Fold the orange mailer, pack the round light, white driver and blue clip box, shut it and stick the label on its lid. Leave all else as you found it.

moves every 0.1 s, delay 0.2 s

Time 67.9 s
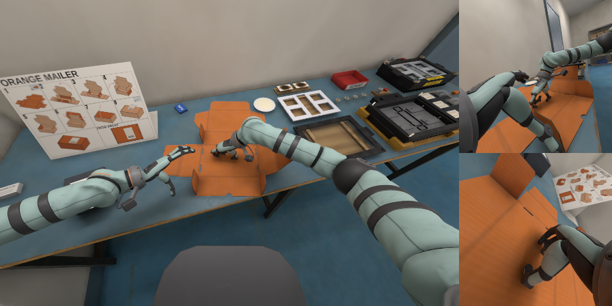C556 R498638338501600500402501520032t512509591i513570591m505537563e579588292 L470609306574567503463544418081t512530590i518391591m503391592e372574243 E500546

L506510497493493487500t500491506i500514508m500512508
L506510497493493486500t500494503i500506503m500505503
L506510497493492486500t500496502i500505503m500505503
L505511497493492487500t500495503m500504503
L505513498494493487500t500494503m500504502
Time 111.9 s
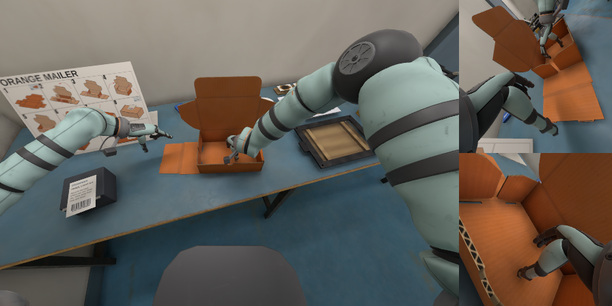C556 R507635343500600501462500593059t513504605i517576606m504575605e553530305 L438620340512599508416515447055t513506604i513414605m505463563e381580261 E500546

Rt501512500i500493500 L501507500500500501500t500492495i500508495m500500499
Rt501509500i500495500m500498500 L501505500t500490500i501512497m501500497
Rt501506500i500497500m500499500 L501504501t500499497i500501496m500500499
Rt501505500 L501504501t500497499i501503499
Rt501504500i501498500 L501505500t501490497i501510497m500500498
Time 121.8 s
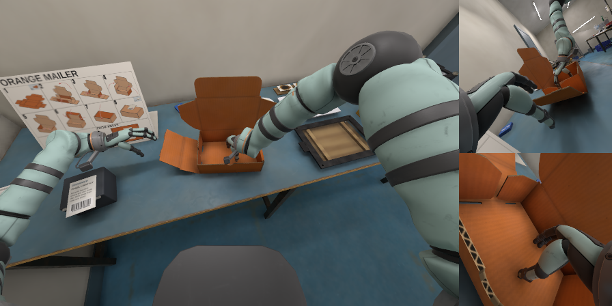C556 R507635343500600501462499593059t512503604i517575605m503575605e553530305 L432611333563577509434559454066t513501606i518422605m503422605e382590249 E500546

Lt500501500i500501500
L501510501500501497500t500495501i500504501m500502500
L501526502500501491500t500498500i500500501m500501500e523529503
L507533502500501489500t500495500i500503500m500502500e533538504
L514533501500500493500t500490500i500507500m500503500e529529504
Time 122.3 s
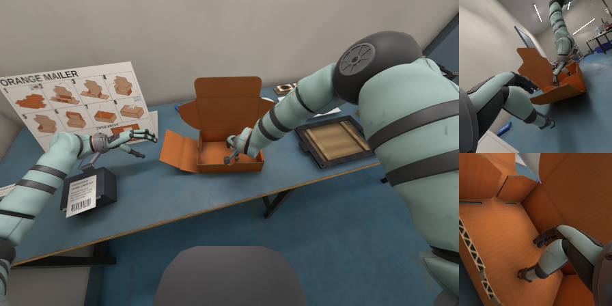C556 R507635343500600501462499593059t512503604i517575605m503575605e553530305 L432616333568573508437563454062t513499605i518424606m504423605e387596250 E500546

L520515502501501497500t501482500i500512500m500506500
R501499500500500500500 L501499500500500500500t500503500i500496500m500498500
Li500492499
L500499500i500491499
R500500499
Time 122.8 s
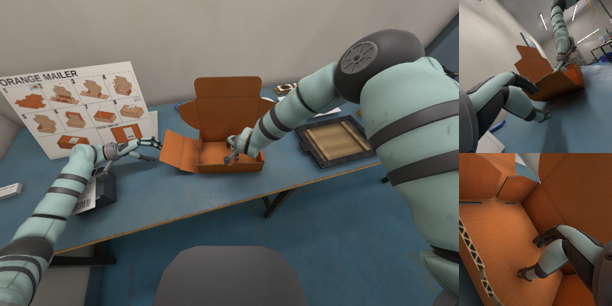C556 R506635342500600501463499593059t513504604i518575606m503575605e553530304 L434622333572569508441567455056t513493605i518426606m504424605e393602250 E500546

Lt500502499
hold
R501502498 L503497499500500503500
R501506499 L506497499500500507500
R502509499e505514503 L507498498500499510500
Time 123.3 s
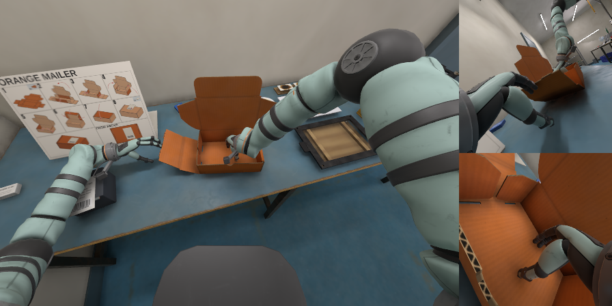C556 R506635342500600501462499593059t513503604i518575606m503575605e554530304 L435622333571570508440566455063t513499604i518423605m503423605e393602249 E500546

R502512498e508518504 L507498499499499510500
R502513498 L509493501500501507500
L514486503502503503500
L520481503503505500500
L527477504503505500500
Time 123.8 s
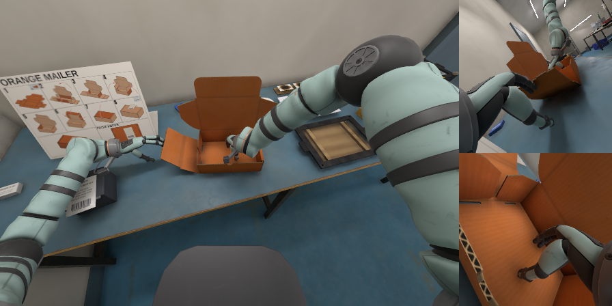C556 R506635343500600501463499593059t512503604i518575605m503575605e555532306 L440618333561579508431558457063t513499604i518423605m503423605e390599250 E500546

L533478504502505500500
L536481504502505500500
L539487504503505500500
L542492504503505501500
L543498504503504501500i500499500
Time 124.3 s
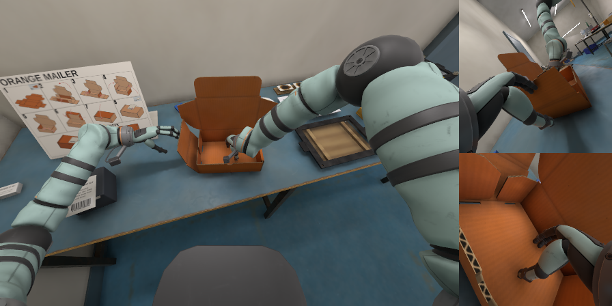C556 R506635343500600501463499593059t512503604i518575605m503574605e555532306 L457609335561579506427560466063t513499604i518423605m503423605e393599258 E500546

L543504504503504501500
L538510504502505505500
L528514504502506511500i501498500
L519517503502505515500
L512521502501503517500t500498500i500501500m500501500
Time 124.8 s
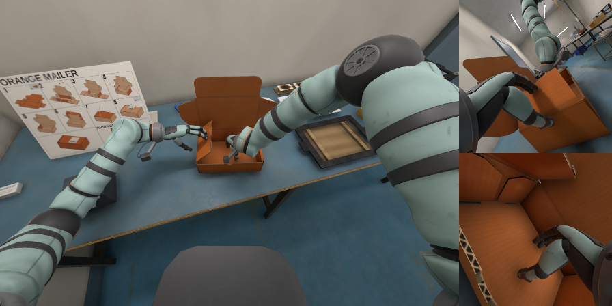C556 R506635343500600501463499593059t512503604i518575605m503574605e555531305 L477613337555584505419554477063t513499604i518423605m503423605e403600268 E500546

L507520502500501517500t500495500i500503500
L504516502499500516500t500491500i499505500m500503500
L503512501499500515500
L502510501499500514500t501492500i500504500m500504500
L501508501499500513500t501492500i500504500m500504500
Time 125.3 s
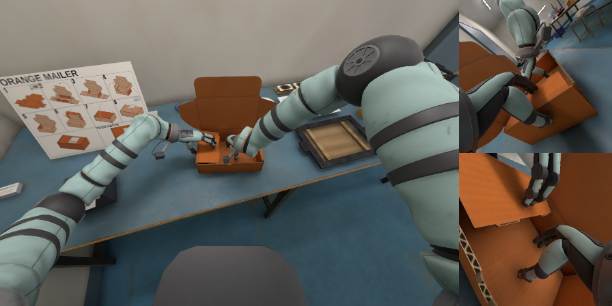C556 R506635343500600501463499593059t512503604i518575605m503574605e555532306 L480623337527596504406527479057t512495604i517426605m504425605e404595275 E500546

L501507501499500512500t501492500i500504500m500505500
L501506501499500511500i500504500m500505500
L500506502499500510500t500493500i500504500m500505500
L499507502500500508500t500493500m500504500
L499507501500500506500t500493500i500503500m500504500
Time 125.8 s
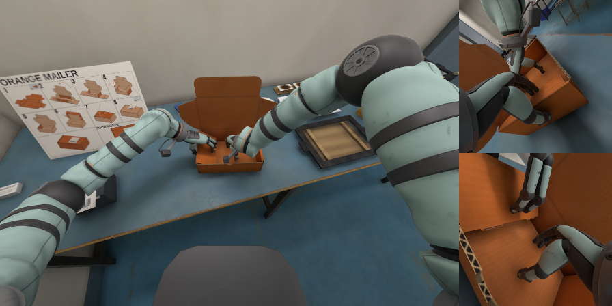C556 R506635343500600501463499593059t512503604i518575605m503574605e555532306 L479626337505600503402506479046t513489604i518431605m504430605e405590281 E500546

L498506501i500503500m500504500
L498505501499500501500t500494500i500504500m500504500
L498505501t500494499i500504499m500505500
L498505501t500494499i500504499m500505500
L498505501t500493499i500505500m500505500
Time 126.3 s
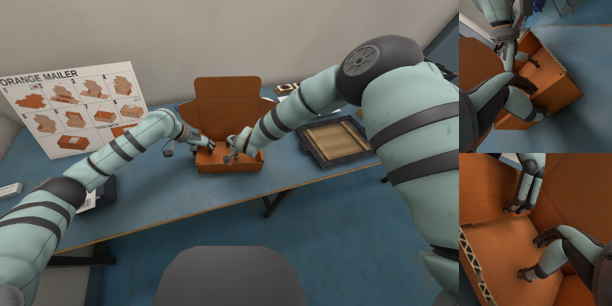C556 R506635343500600501463499593059t512503604i518575605m503574605e555531305 L477629338499600503402500479035t513483604i517437605m504435605e405590281 E500546

L498504501t500493499i500504500m500504500
L498503501t500492499i500505500m500504500
Lt501491498i500506499m500505499
L499502501t501491498i500506499m500505499
L499501501t501489498i500506499m500505499
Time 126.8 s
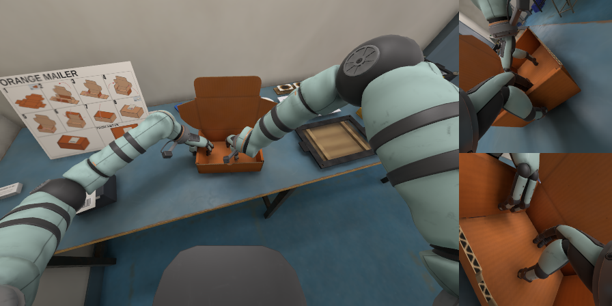C556 R506635343500600501463499593059t512503604i518575605m503574605e555531305 L476631338499600503402500479025t513478603i518442605m504439605e405591281 E500546

L498501501t500489498i500507499m500506500
L498500501t500488497i500508498m500507499
L498500501t500487497i499509498
L498500501t501486496i499511497m500509497
L497500501t501485495m500509497
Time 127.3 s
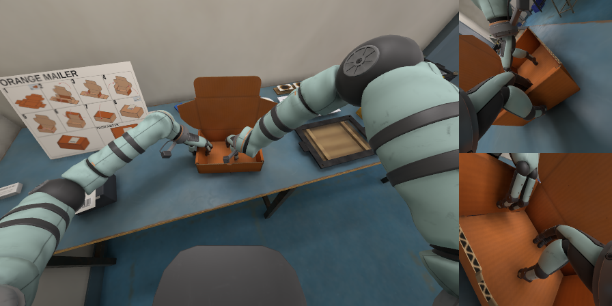C556 R506635343500600501463499593059t512503604i518575605m503575605e555531305 L475631338500600503402500479022t513476604i518443605m504440605e405590281 E500546

L497499501t501484495i500512497m500510497
L497499501
L497498501t501483495i500513496m500511497
Lt501483494i499514495m500512496
hold
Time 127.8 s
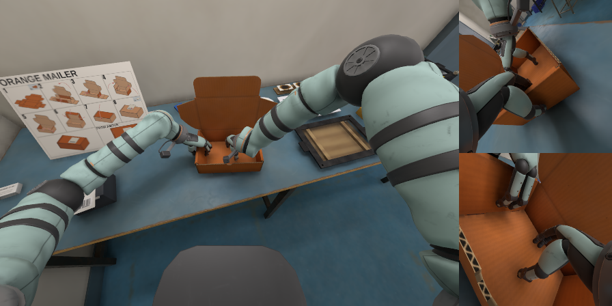C556 R506635343500600501462499593059t513503604i518575605m503575605e555531305 L475630338500600502402500480020t513474603i518442605m504439606e404590280 E500546

L497498501t501482493i499516495m500513496
Lt501481492m500513495
Lt501479491i499517494m500514495
Lt501479491i499516494
Lt501479491i500515494m500511496
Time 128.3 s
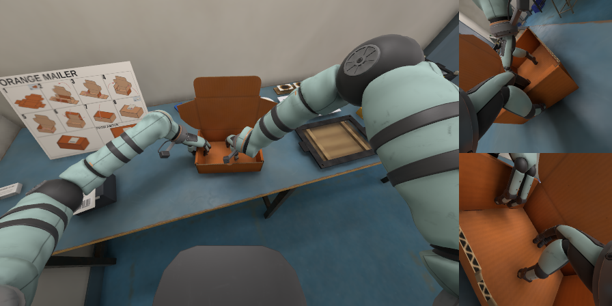C556 R506635343500600501462499593059t513503604i518575605m503574605e555531305 L474630338499600502402500479013t513471603i517447604m504444604e404590280 E500546

Lt501478491i500514495m500510497
Lt501478490
Lt501476489i499513495m501509497
Lt502475488i500514494m501510496
L500499502500502497500t501479490i500512495
L499502503500504492500t500484493i500508497m500507498
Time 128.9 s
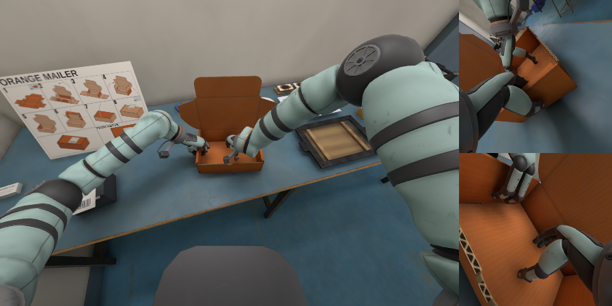C556 R506635343500600501463499593059t512503604i518575605m503574605e555531305 L474630338500600502402500479005t513468603i517452603m504449604e404590280 E500546

L499505503500505489500t499488495i499505498m500505498
L498508504500505489500t498491497i500504499m500504499
L499511504500504492500t497493498i500503500
L500514503t497495499m500504499
R502513499 L500515502t498496499i500503500
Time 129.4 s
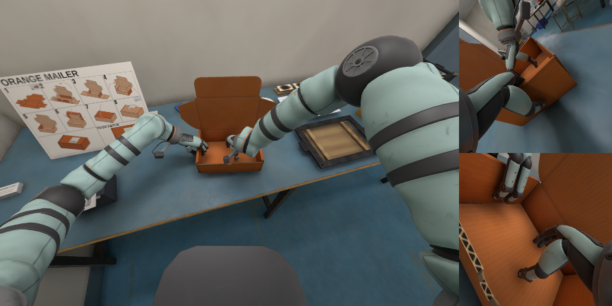C556 R506635344500600501463499593059t512503604i518575605m503575605e555532306 L473632339516599502402517488005t513468603i517451604m504449604e405594278 E500546

L500513501i500502499m500503499
L500511500t500496499
Lt502495499m500501500
hold
Lt502496499
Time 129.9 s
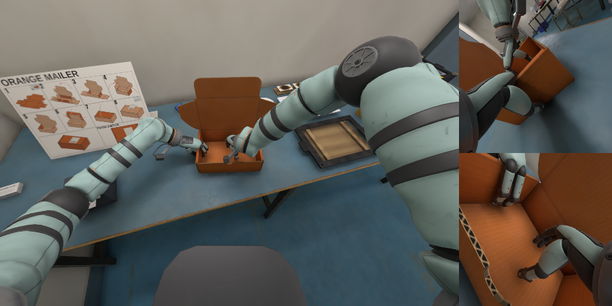C556 R506635344500600501463499593059t512503604i518575605m503575605e555532306 L473635340517598503402518488006t511469603i517451604m504450604e406596277 E500546

hold
L500511501
L500513501
L500515500
L500516500
hold
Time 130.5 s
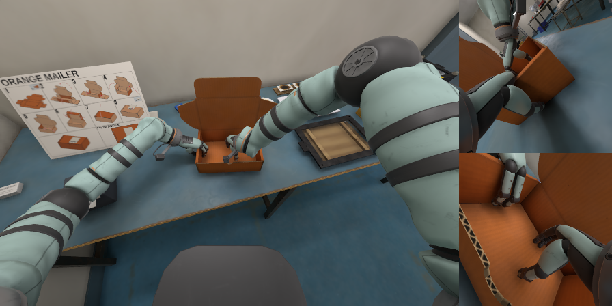C556 R506635344500600501463499593059t512504604i518575605m503575605e555532306 L473635340517598503402518488006t512469603i517451604m504449605e406596278 E500546

Li500501500
Lt501498500m500501500
L500516501t500501500i500499500m500499500
Lt500499500i500500499m500499500
L499516500t500499500i500500499m500500499
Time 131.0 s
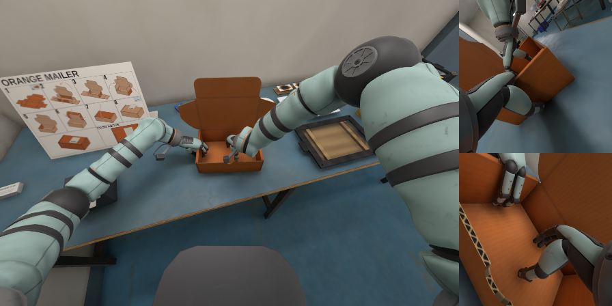C556 R506635344500600501463499593059t512504604i518576605m503575605e555532306 L473635340517598503402518488007t512469604i517450604m504449605e406596278 E500546

Li500501500m500501500
Lt500500499i500499500m500499500
L499513500t500508500i500493501m500493501
L499508500t501513500i500490501m500491500
L500504501i500491501
L500499501t501506500m500496500
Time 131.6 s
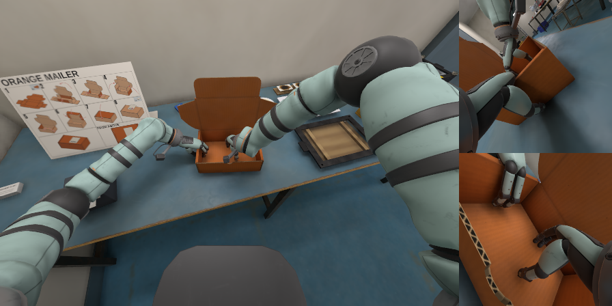C556 R506635344500600501463499593059t512504604i518576605m503575605e555532306 L473635340517598503402517488015t512473604i518447604m504445605e405595278 E500546

L500495500t500503500
L500491500
L500492500t500500501
hold
hold
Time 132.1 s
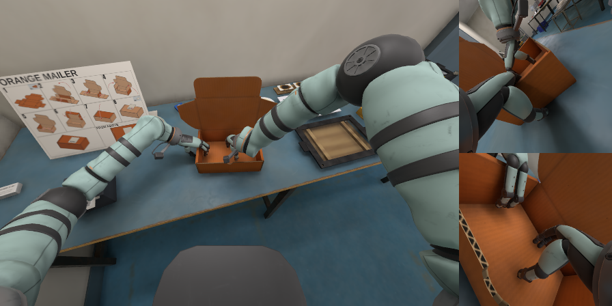C556 R506635343500600501463499593059t513503604i518575605m503574605e555531305 L473632339517599502402517488030t512482604i518440605m504440605e404594277 E500546

hold
R502503498e506505501 L503480501500499501500t500501500i500499500m500499500
R502492498t500501501i500501500m500502501e512501501 L505460502500497503500t500506500i500493500m500493500
R502475499t500498501i500502500m500502501e517487498 L508455501499495508500t500510500i500490500m500490500
R502460497t500497500i500503500m500503500e511472494 L509459498499493512500
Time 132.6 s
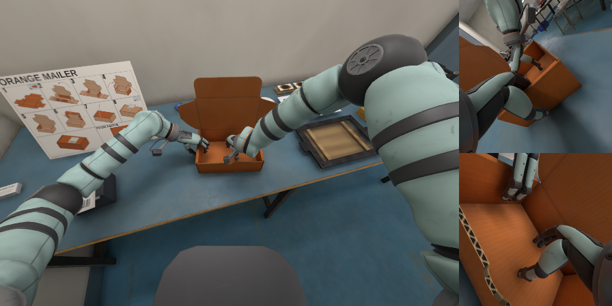C556 R507634342500600500463500593059t513504604i518575606m503575605e558531304 L474623338515599503402515486033t512483605i518438605m504438605e402589278 E500546

R501456492t500497500 L506474497500495508500
R500459488 L502491498500498503500
R500465481
R501472476
R502484483
